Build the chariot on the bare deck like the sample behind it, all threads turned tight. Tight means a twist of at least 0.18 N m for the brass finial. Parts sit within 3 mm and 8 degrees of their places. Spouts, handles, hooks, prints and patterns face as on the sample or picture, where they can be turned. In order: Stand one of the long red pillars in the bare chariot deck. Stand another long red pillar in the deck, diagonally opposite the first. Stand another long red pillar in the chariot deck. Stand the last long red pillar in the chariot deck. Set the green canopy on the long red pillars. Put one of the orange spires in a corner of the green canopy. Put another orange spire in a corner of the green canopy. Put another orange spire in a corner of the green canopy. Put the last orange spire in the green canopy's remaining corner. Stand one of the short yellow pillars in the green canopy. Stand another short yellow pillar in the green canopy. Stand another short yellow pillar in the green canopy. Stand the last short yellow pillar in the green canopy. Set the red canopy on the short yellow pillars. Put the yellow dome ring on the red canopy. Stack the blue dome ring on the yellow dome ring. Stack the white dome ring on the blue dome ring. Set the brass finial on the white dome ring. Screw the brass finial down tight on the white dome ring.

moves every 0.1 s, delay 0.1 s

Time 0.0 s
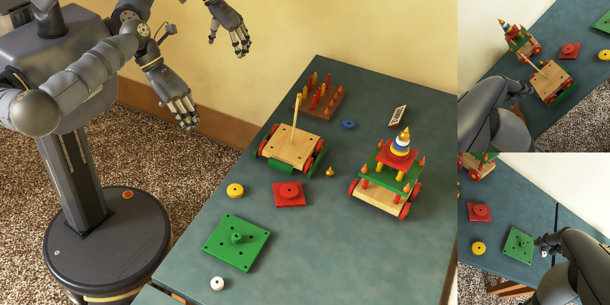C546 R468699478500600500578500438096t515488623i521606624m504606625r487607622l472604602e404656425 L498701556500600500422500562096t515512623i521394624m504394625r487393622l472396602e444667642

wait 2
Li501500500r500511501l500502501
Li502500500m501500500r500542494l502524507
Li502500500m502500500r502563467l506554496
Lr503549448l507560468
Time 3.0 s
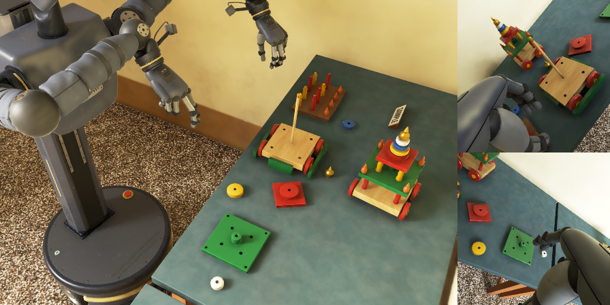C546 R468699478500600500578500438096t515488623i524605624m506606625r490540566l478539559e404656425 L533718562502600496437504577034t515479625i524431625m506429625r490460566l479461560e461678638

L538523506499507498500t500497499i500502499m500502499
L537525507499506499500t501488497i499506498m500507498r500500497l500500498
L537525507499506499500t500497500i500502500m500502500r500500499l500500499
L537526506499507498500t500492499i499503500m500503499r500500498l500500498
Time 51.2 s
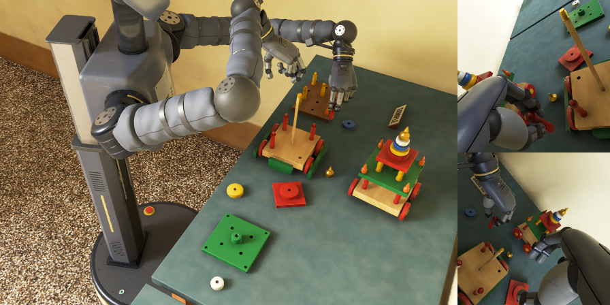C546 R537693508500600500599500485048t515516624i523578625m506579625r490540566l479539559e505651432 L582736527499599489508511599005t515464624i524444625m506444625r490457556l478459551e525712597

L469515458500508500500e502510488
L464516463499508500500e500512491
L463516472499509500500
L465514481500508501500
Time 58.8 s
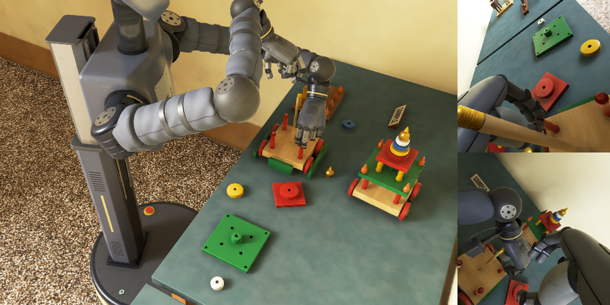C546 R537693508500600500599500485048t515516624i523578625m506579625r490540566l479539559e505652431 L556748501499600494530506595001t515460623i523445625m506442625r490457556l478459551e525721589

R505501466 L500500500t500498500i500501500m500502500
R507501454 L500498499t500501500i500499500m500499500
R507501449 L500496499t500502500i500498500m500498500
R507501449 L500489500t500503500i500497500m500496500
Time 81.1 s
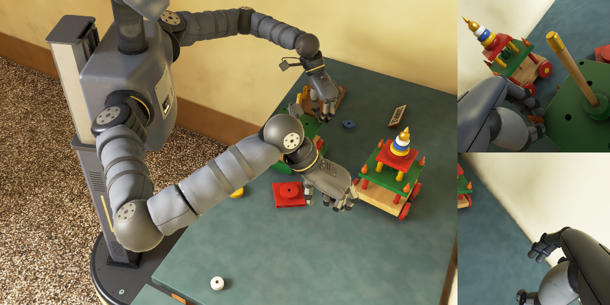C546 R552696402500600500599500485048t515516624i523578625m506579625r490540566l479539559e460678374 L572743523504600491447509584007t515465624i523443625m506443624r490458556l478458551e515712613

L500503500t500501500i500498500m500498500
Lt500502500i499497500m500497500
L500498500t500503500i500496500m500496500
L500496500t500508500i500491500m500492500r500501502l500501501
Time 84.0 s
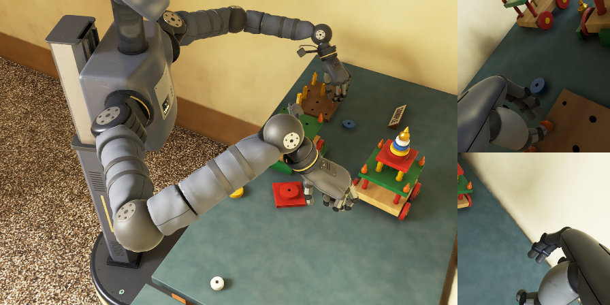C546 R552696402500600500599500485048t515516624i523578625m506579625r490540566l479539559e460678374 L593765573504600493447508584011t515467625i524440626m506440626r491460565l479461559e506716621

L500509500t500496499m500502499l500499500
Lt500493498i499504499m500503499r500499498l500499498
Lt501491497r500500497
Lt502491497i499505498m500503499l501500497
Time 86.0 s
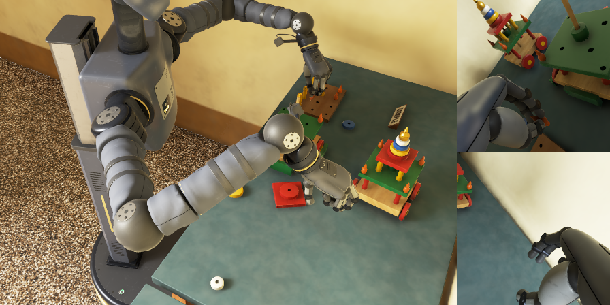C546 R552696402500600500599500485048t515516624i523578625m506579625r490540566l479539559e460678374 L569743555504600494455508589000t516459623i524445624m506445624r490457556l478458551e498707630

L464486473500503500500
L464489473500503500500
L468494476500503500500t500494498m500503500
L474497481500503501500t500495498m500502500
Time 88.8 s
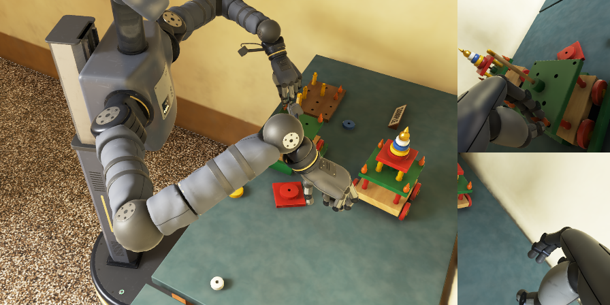C546 R551696402500600500599500485048t515516624i523578625m506579625r490540566l479539559e460678374 L546740538516598489464516592002t515462624i523445625m507444625r490460563l479461557e492706634

Ll500500501
Lt500500499m500501499
L500499501
L500495500
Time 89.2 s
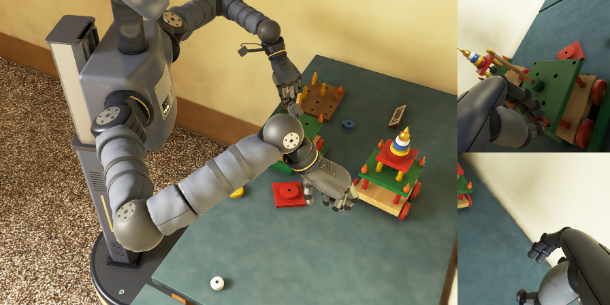C546 R551696402500600500599500485048t515516624i523578625m506579625r490540566l479539559e460678374 L546740538515598489464516592003t515461624i524444625m507443626r490460564l479461558e492706634

L501488500t501498500i500501500
L500483500t501493499i500504499m499503499r500500499l500500499
L500488500t501494499r500500497l500500497
Lt500497499i499502499m500502499
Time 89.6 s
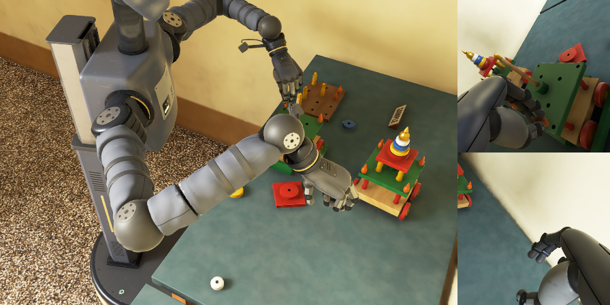C546 R552696402500600500599500485048t515516624i523578625m506579625r490540566l479539559e460678374 L546735538515598489463516592002t515461624i524444626m506444625r490460564l479461558e492705634

Lm500501500l500499498
Lr499499499
L499501500t500498500
L497507501501500500500t500499500
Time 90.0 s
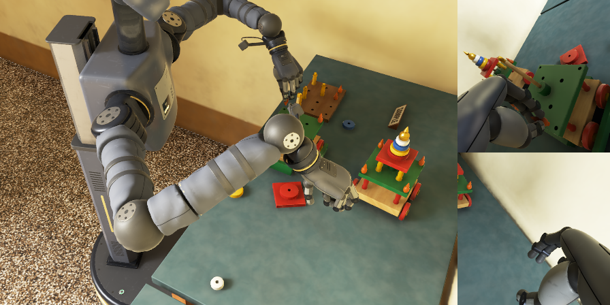C546 R552696402500600500599500485048t515516624i523578625m506579625r490540566l479539559e460678374 L546734538515598489463515592001t515461624i523445625m506445625r490459561l478460555e493704634

L496513501502500500500i500501500m501500500r500500501l501500501
L498511500t500500499r500500502
L501506500l501501502
L502504499r500500502
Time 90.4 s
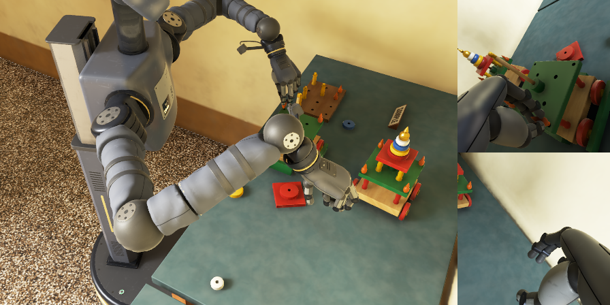C546 R552696402500600500599500485048t515516624i523578625m506579625r490540566l479539559e460678374 L545738538515598491463514592001t515461624i524445625m506444625r490459562l479460556e492705634

L502504499t500500501
L501504500t500497500
L500504500t500496499i500502499r500500499l500500499
Lt500497499
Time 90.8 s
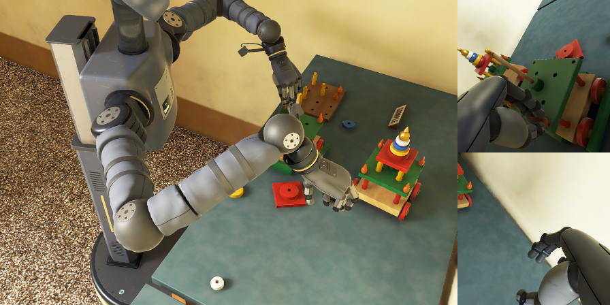C546 R552696402500600500599500485048t515516624i523578625m506579625r490540566l479539559e460678374 L546740538515598491464514592002t515462624i524445625m507444625r490459564l479461557e492706634

Lt500498500
Lt500499500i500501500
Lt501499500
L500500500l500500501
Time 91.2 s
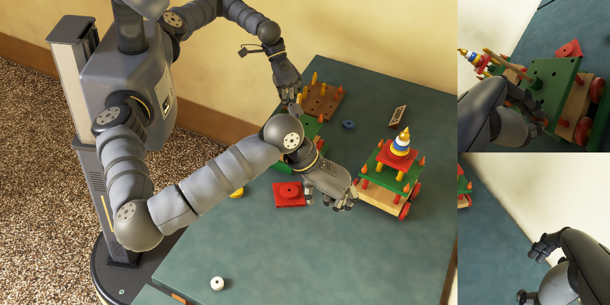C546 R552696402500600500599500485048t515516624i523578625m506579625r490540566l479539559e460678374 L546741538515598491463514592002t515461624i524445625m507444625r490459563l479461556e492706634

L500502500t500499500l500500501
L500504500t500501500i500499500m500499500l500500499
Lt500502500i500498500m500497500l500500499
Lt500504500i500496500m500496500
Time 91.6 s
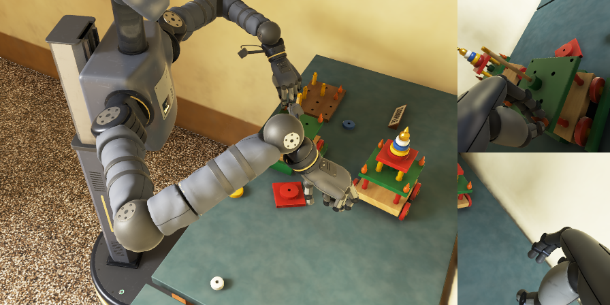C546 R552696402500600500599500485048t515516624i523578625m506579625r490540566l479539559e460678374 L546741538515598491463514592002t515461625i524445626m507444625r490459563l478461557e492706634

L500498500t500505500i500495500m500495500
L500496500t500511500i500489500m500490500r500500502l501500502
L500491500
L500487500r500500502
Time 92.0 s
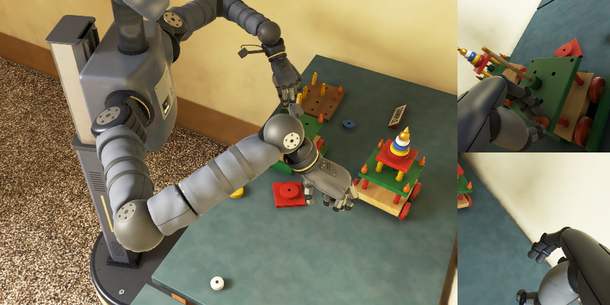C546 R552696402500600500599500485048t515516624i523578625m506579625r490540566l479539559e460678374 L546741538515598491463514592015t515468624i524438625m507437625r490459563l478461557e492706634

L499483500r500500502l500500502
L502480502t500501500e502492501
L516485513
L531493526501500502500i499500500
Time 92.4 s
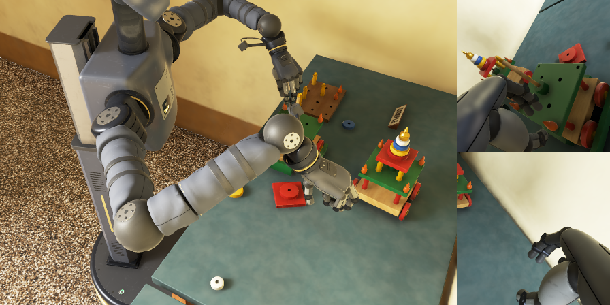C546 R552696402500600500599500485048t515516624i523578625m506579625r490540566l479539559e460679374 L546735538515598491464514592027t515474624i524432625m507432625r490459565l479461559e493704634

L539500533501500503500
L542504535500500502500
L542508536500500502500
L541511535500500502500
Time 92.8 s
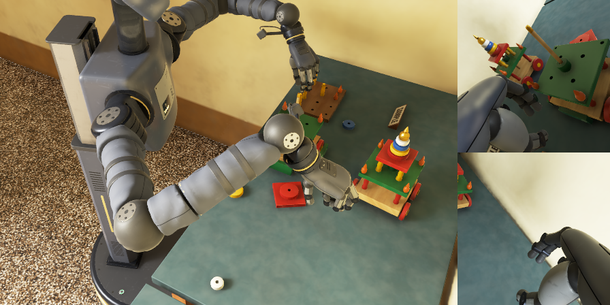C546 R552696402500600500599500485048t515516624i523578625m506579625r490540566l479539559e460679374 L561733551512599492463512592028t515474624i523432625m507432625r490459566l478461560e494704633

L540514534501500502500
L540517533501500502500
L539520533501500502500
L538524532501500502500
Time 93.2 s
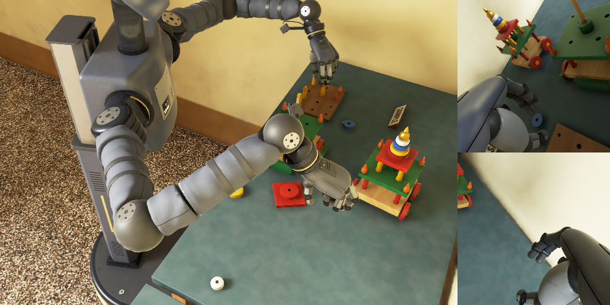C546 R552696402500600500599500485048t515516624i523578625m506579625r490540566l479539559e460679374 L579739566509599492463511592028t515474624i523432625m507432625r490459566l478461560e500707629

L536528530501499502500e522506480
L532532528501499502500e522507478
L524533521501500502500e519509478
L516532514501500502500e515508481
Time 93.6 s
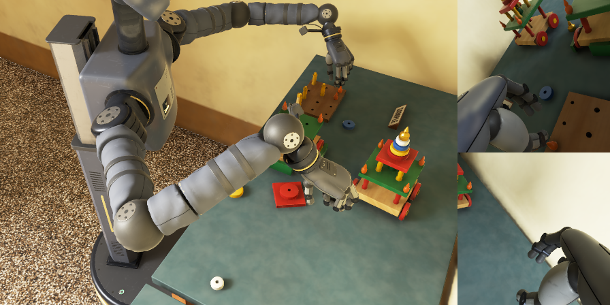C546 R552696402500600500599500485048t515516624i523578625m506579625r490540566l479539559e460678374 L595751579505600492462509592028t515474624i523432625m507432625r490459566l478461560e509711620

L508519507e508504490
L502506502e502501498
hold
hold
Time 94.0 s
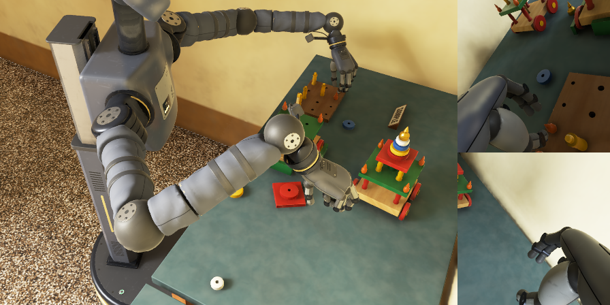C546 R552696402500600500599500485048t515516624i523578625m506579625r490540566l479539559e460679374 L599760583503600493463508592028t515474624i523432625m507432625r490459566l478461560e514713615

hold
hold
L500515501t500491500i500509500m500508500
L500528501t500488500i500512500m500512500
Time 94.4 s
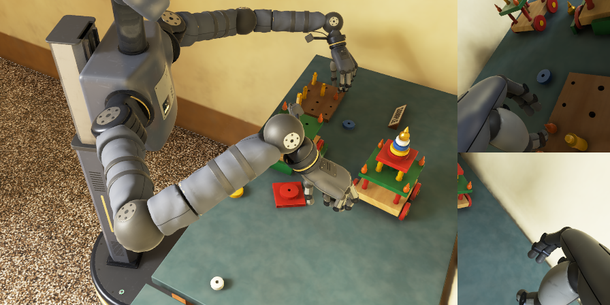C546 R552696402500600500599500485048t515516624i523578625m506579625r490540566l479539559e460678374 L599760583503600493462508592027t515474624i523432626m507432625r490459566l478461560e513713615

L500527500t500497499i500502499m499501499
L500517500t501493498i500503499m499503499r500500498l501500498
L500509500t500501500i500501500m499500500r500501500l501500500
L500502500t500496500i500504500m500504500l500500499
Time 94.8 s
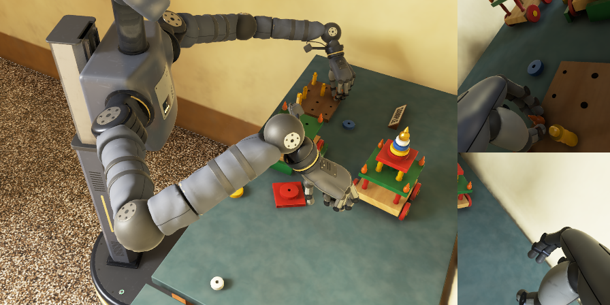C546 R552696402500600500599500485048t515516624i523578625m506579625r490540566l479539559e460678374 L599770583503600493462508592010t515465623i524440625m506439625r490459565l479461559e514717613

Lt500492498i499505499m500505499r500500498l500500498
Lt501489496i499505498m500505498r500500497
Lt501492497r500500497l501499497
Lt501495498i499503499m500502499r500500497
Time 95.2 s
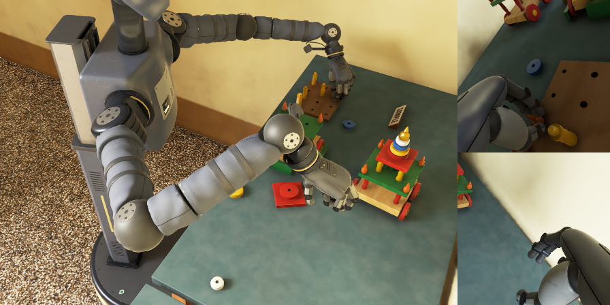C546 R552696402500600500599500485048t515516624i523578625m506579625r490540566l479539559e460678374 L599770583503600493462508592007t515464624i524442625m506442625r490460564l479461557e514717613

L500496500r500500497l501499498
L500492500r500500497l500500498
L500488500r500500497l500500498
L499483500
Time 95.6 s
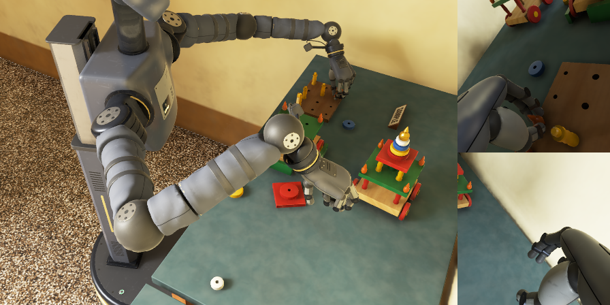C546 R552696402500600500599500485048t515516624i523578625m506579625r490540566l479539559e460678374 L599768583503600493462508592007t516464623i523441625m506442625r490460560l479460554e514717613

L496472498499502500500i500504499r500499498l500499498
L492463496499503500500
L483458493500504500500e490483517
L474457488500504500500t500494499r499499499
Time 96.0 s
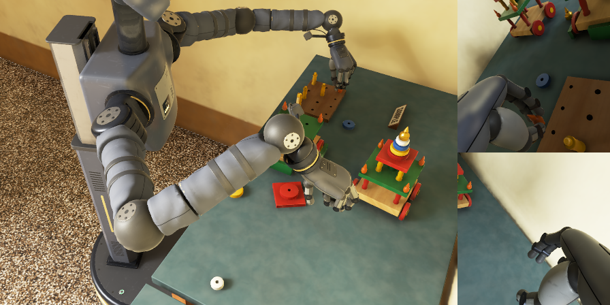C546 R552696402500600500599500485048t515516624i523578625m506579625r490540566l479539559e460678374 L596755582503600492465508593007t516464623i524442625m506442625r490459557l478459552e512713616

L467461484500504500500
L463466481500504501500t500493498r500499499
L460472478500505501500t501491497i499505498m500503499r500498499
L458476476499505500500
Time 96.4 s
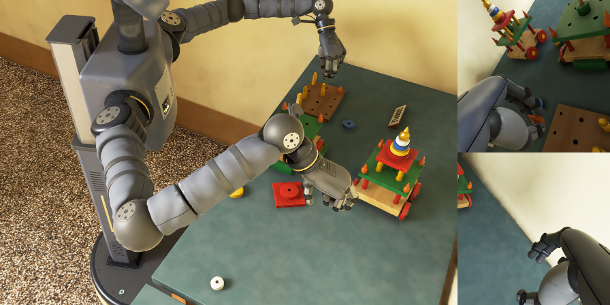C546 R552696402500600500599500485048t515516624i523578625m506579625r490540566l479539559e460678374 L582739575503600493471507595007t515463624i524442625m506441625r490458557l478459552e504707625

L458480474499504500500l500499499
L457483472499504501500m500504498
L457487469499504501500
L459490468500504501500e489492508
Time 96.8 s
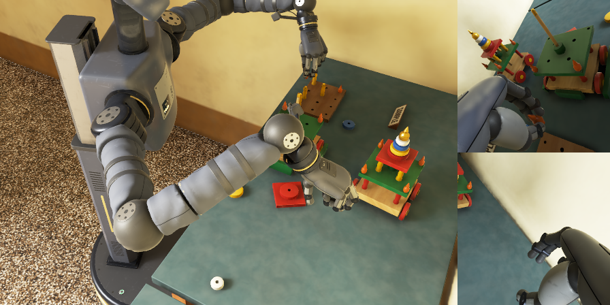C546 R552696402500600500599500485048t515516624i523578625m506579625r490540566l479539559e460678374 L563730563502600492477508597006t515463623i524442625m506441625r490457556l478458551e496704632

L460493466500505501500
L461495463499505500500
L463499461499504500500
L466501459500504501500t501494498m500503499
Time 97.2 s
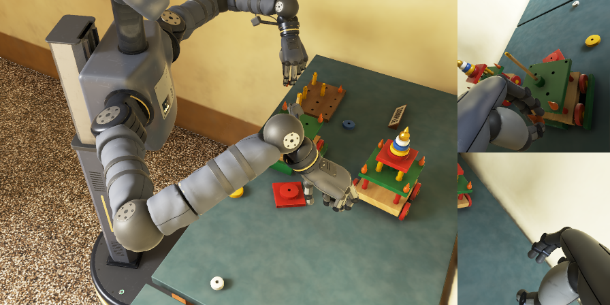C546 R552696402500600500599500485048t515516624i523578625m506579625r490540566l479539559e460678374 L545728548502600492484508598006t515463623i524442625m506441625r490457556l478458551e494702634

L470504456500504501500t501495499i499504499m500502500
L474507454499504500500
L480511452499504500500m500502499
L487514452500504500500e533510470
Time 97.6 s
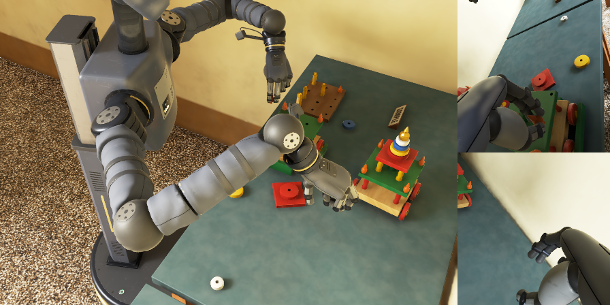C546 R552696402500600500599500485048t515516624i523578625m506579625r490540566l479539559e460678374 L533730528501600492490508599007t515464624i524442625m506441625r490457556l478458551e501705628

L496515457500505500500
L502514466500504500500t501493498m500503499
L503509481499502500500t501494498m500502499
L501503494
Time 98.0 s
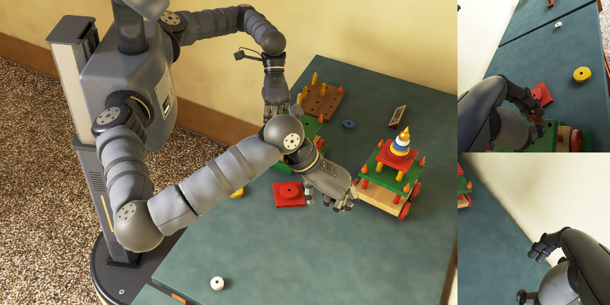C546 R552696402500600500599500485048t515516624i523578625m506579625r490540566l479539559e460678374 L531736511500600493496507600007t516463624i524442625m506441625r490457556l478458551e514710615

hold
hold
hold
hold
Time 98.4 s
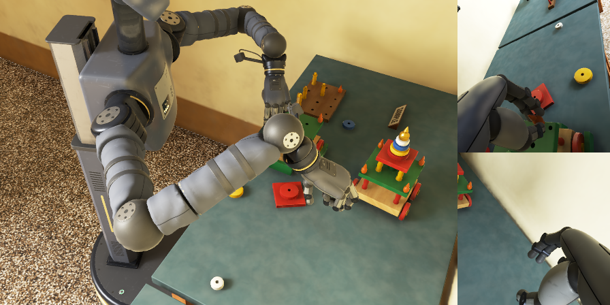C546 R552696402500600500599500485048t515516624i523578625m506579625r490540566l479539559e460678374 L531736511500600492496508600007t516463624i524442625m506441625r490457556l478458551e515711614

L499507503501500501500
L498513505
L499512503500500501500
L501506500
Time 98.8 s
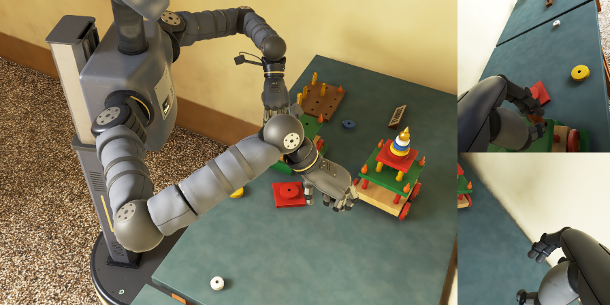C546 R552696402500600500599500485048t515516624i523578625m506579625r490540566l479539559e460678374 L531740512499600493496507600007t516463624i524442625m506441625r490457556l478458551e514712614

L502504498
L501504498
L500504499
L500503500
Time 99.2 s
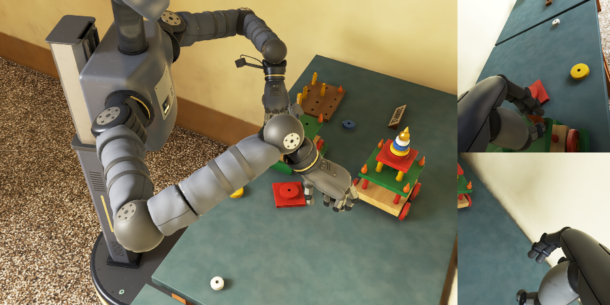C546 R552696402500600500599500485048t515516624i523578625m506579625r490540566l479539559e460678374 L531742511499600492496508600007t516463624i524442625m506441625r490457556l478458551e514713614

hold
hold
L500500500
hold
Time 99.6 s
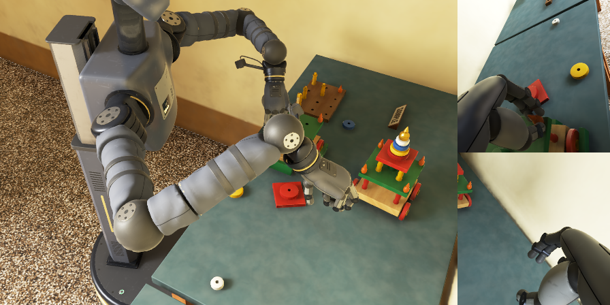C546 R552696402500600500599500485048t515516624i523578625m506579625r490540566l479539559e460678374 L531743511499600492496508600007t516463624i524442625m506441625r490457556l478458551e514713614

Lt501496499i499503499m500501500
L500502500t500499500i500501500
L500504500t500501500i500499500m500499500
Lt500502500i500498500m500498500
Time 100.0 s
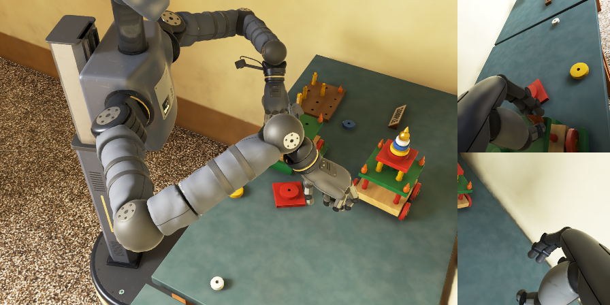C546 R552696402500600500599500485048t515516624i523578625m506579625r490540566l479539559e460678374 L531743511499600492496508600008t516464624i524441626m506441625r490457556l478458551e514714614

Lt500503500i500497500m500496500
L500498500t500504500i500496500m500495500
L500496500t500508500i500492500m500494500r500502503l500502503
L500492500m500495500r500503504l501503505
